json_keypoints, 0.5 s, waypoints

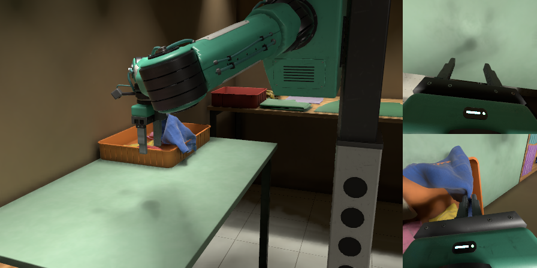R 581 -103 173, 0 61 -79, 0 79 61, 9. L 418 320 180, 1 -1 -100, 0 -100 1, 70. Base. Camera -103 1239 489, 36 -90 -26, -93 -37 -1
{"right": {"points": [580.9, -176.4, 268.0, 581.2, -114.7, 164.1, 581.2, -91.4, 182.0]}, "left": {"points": [417.0, 320.8, 299.9, 417.8, 275.1, 180.1, 417.9, 365.3, 179.7]}, "base": [0.0, 0.0, 0.000]}

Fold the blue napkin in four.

{"right": {"points": [556.1, -156.4, 359.0, 556.2, -120.2, 243.8, 556.3, -95.4, 254.8]}, "left": {"points": [416.7, 320.9, 300.0, 417.6, 275.1, 180.3, 417.7, 365.4, 179.8]}, "base": [0.1, -0.1, 0.000]}
